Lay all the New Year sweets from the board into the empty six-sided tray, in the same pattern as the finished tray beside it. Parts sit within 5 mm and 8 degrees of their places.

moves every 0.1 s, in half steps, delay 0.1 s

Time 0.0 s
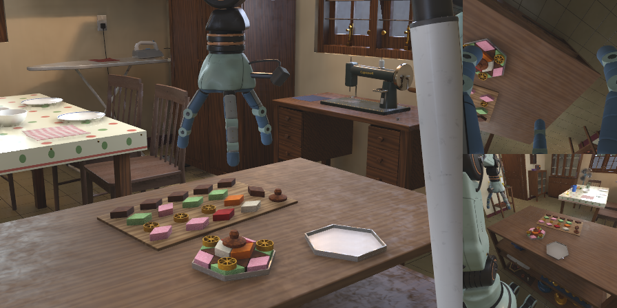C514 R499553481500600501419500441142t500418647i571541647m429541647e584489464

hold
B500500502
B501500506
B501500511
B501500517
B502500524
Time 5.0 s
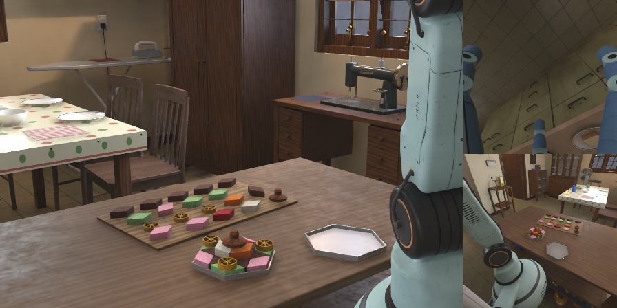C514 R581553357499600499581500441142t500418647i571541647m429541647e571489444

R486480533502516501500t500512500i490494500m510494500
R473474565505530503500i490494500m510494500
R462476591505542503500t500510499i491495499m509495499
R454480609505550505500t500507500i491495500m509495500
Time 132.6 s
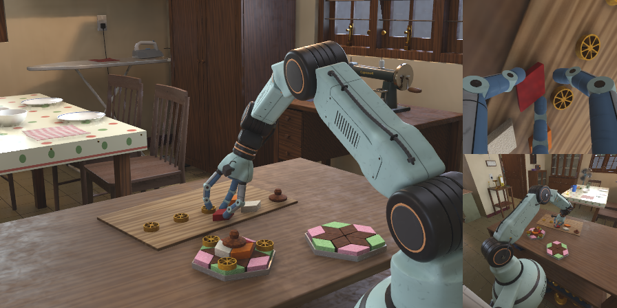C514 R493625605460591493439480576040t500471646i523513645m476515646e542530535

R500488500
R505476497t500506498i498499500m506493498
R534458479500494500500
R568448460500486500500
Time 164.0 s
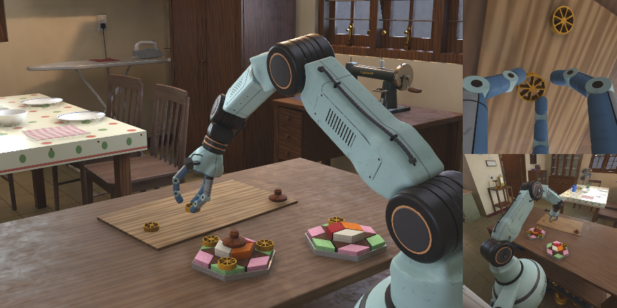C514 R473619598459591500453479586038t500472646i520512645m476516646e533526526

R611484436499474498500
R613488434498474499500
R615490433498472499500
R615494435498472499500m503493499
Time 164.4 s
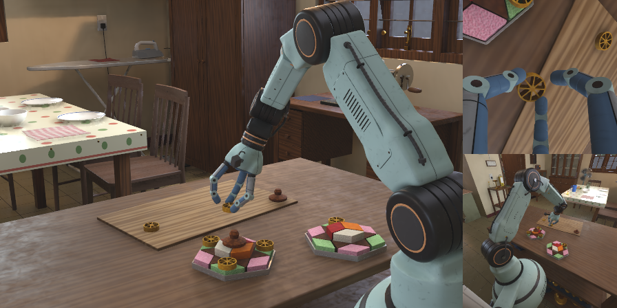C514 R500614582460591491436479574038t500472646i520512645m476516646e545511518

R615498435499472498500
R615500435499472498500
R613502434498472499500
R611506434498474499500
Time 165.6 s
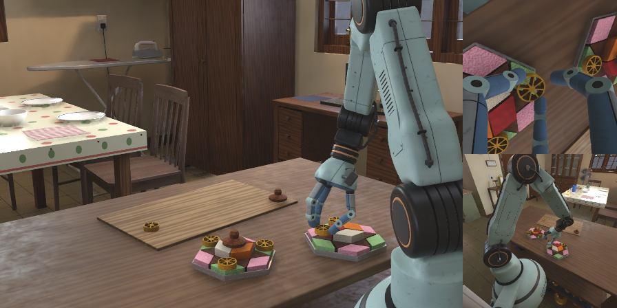C514 R550617553467591476412479542038t500472646i520512645m475515647e567498508

R500506500500498500500t500504499m505494498
R502514499500494500500
R502520499
R500522500
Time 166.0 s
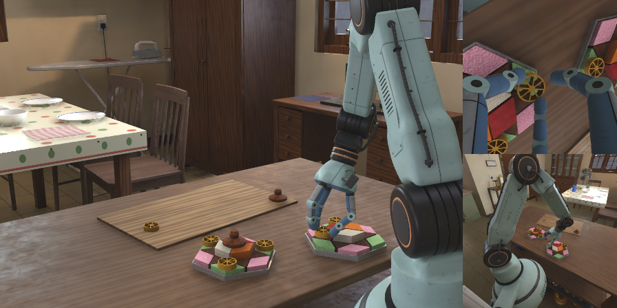C514 R550619553468591475411479541038t500472646i520512645m475515647e567498510

R500522500
R500518500
hold
R500502500
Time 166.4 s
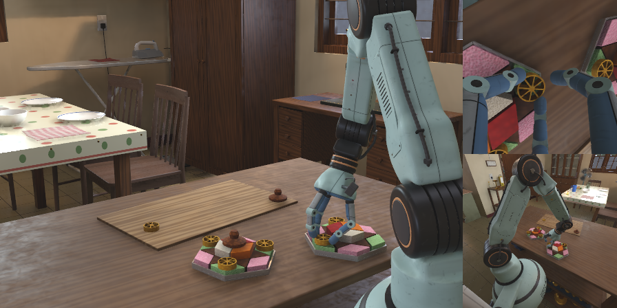C514 R550623553468591475411480540038t500472647i520512645m475515647e566500513

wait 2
Rt500502499m503497499
R500498500t500500499m501500500
R500496500t500498500i502501500m498501500
R500496500t500496500i504502500m496502500
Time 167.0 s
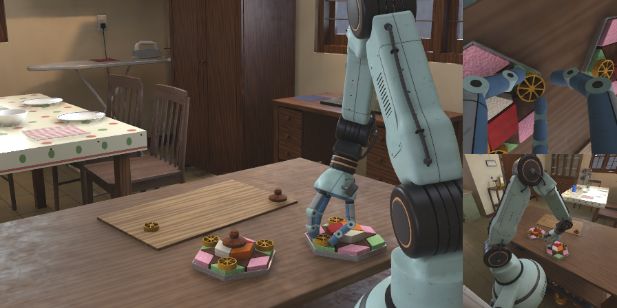C514 R550623553468591475411479540039t500471646i520512645m475516647e566500513

R498494499t500493501i509505501m493503500
R498490499t500494500i509505501
R499480498i507504501m497501499
R496468501i504502501
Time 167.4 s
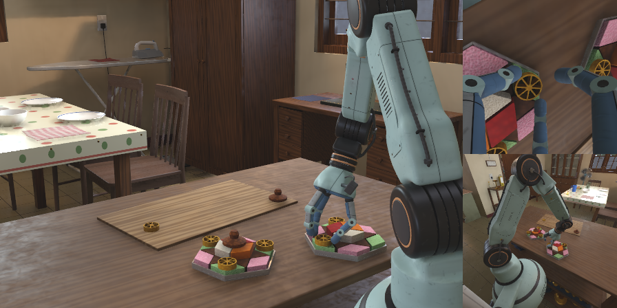C514 R550622553468591475411479540052t500465647i527516645m469518647e566500512

R475456508502502499500m500499500
R448448515500504500500i502501501
R418456525500508500500
R399472532500510500500
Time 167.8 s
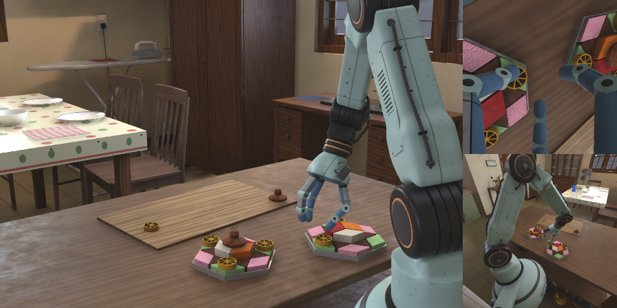C514 R544613555468592476411480541056t500463646i531518646m468518647e564497506

R389484535500510500500
R388490537500510500500
R386494538501510502500
R385496536501510502500
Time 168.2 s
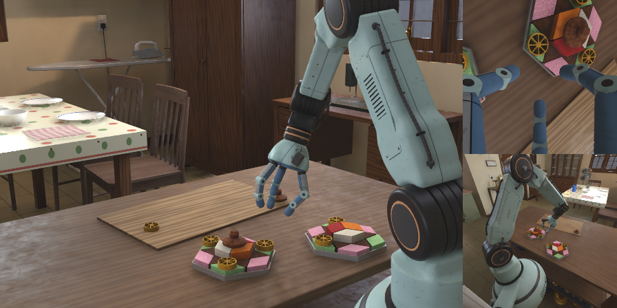C514 R521608562467592478414481548057t500463646i531518647m468518647e554500507

R385500536501512502500
R385504536501512502500
R386506538501512502500
R388508537501510502500
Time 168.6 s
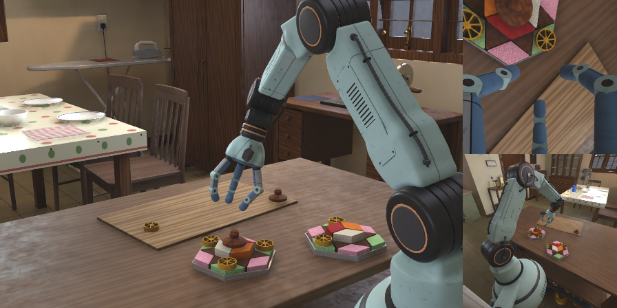C514 R496608570466592481418481554057t500463646i531518647m468518647e544507511

R386512538501510502500
R388516537501512502500
R388522537501512502500
R389528535501510502500
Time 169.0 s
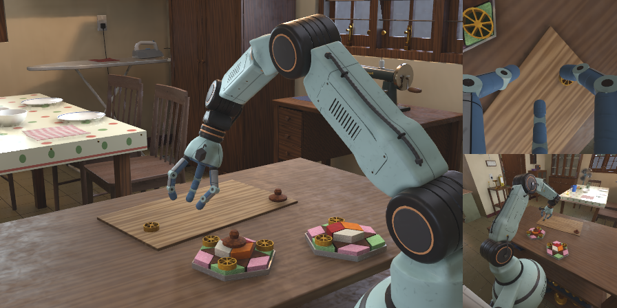C514 R474609577464592483422481559057t500463646i531518647m468518647e532519518

R399536532501510502500
R414542528501508504500
R447540520501506504500
R474532511
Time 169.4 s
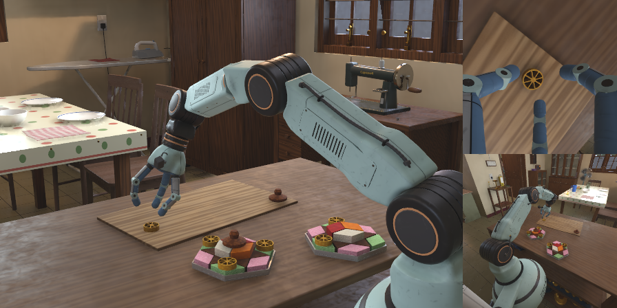C514 R450616585463592486427481565057t500463646i531518647m468518647e522538525

R491518504
hold
hold
hold
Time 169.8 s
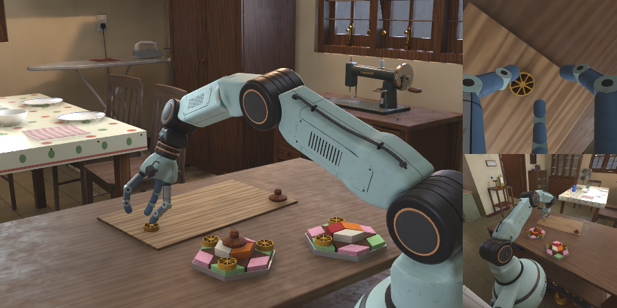C514 R446621586462591486428480566057t500463646i531518647m468518647e520543527

R507508502
R511516503
R509520502
R502522499
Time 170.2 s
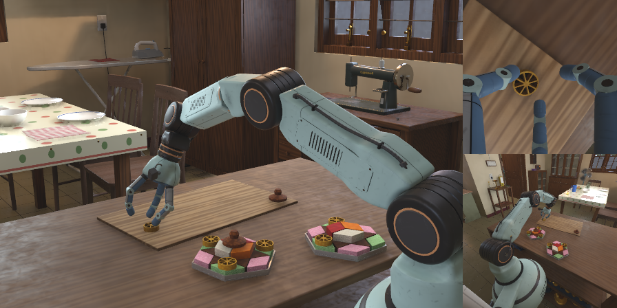C514 R448623587462591486428480567057t500463646i531518647m468518647e521543527

R500522500
R500518500
R500510500
hold
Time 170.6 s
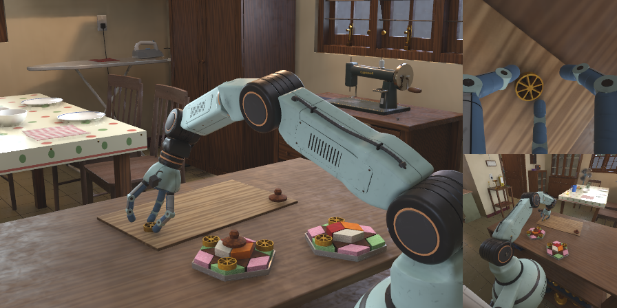C514 R448626587462591486428480566057t500463646i531518647m468518647e520544528

hold
Rt500511500i490494500m510495500
hold
Rt500501500i498499499m503499499
Rt500503499i495497498m506496498
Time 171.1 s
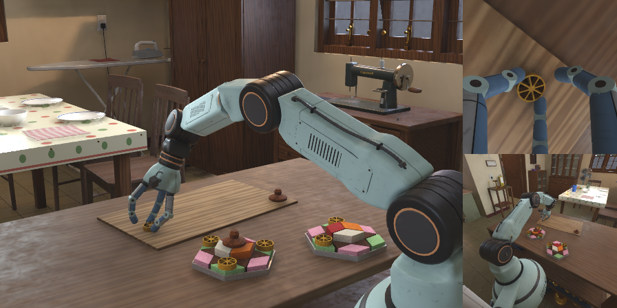C514 R448627587462591486428480566042t500471647i524514647m475516647e520544528

R502494499m505495497
R500484500t500505499i495497499m506495498
R510466497t500505499
R528446495
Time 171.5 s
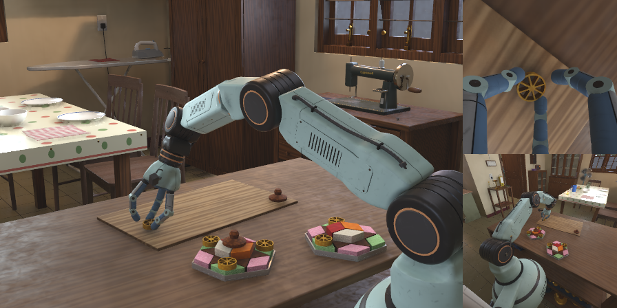C514 R448625587462591486428480566039t500470646i521512645m477515646e521543528

R555440488500502500500
R586452482
R610464478500502500500
R616474476500502500500
